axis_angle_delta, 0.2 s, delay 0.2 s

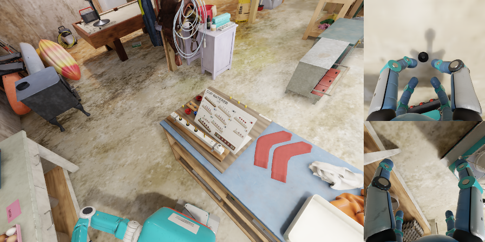R 309 -376 713, 1 1 -100, 2 100 1, 126, tips 0 -73 123, 72 0 123, 0 72 123, -72 0 123. L 219 371 69, 1 0 -100, 96 30 1, 37, tips 0 25 123, 26 0 123, 0 -26 123, -26 0 123. Base. Camera -38 168 1849, -52 -35 -78, -40 91 -14

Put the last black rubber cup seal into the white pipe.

right position: 0.1 0.0 -0.1; rotation: 0.24 0.97 0.01 0.2; thumb: 0.0 0.0 0.0; index: 0.0 0.0 0.0; middle: 0.0 0.0 0.0; ring: 0.0 0.0 0.0
left position: -0.1 0.0 -0.3; rotation: 0.72 0.36 0.59 0.1; gripper: 3.8; thumb: 0.0 0.0 0.0; index: -0.1 0.0 0.0; middle: 0.0 0.0 0.0; ring: 0.0 0.0 0.0
base: 0.0 0.0 0.0
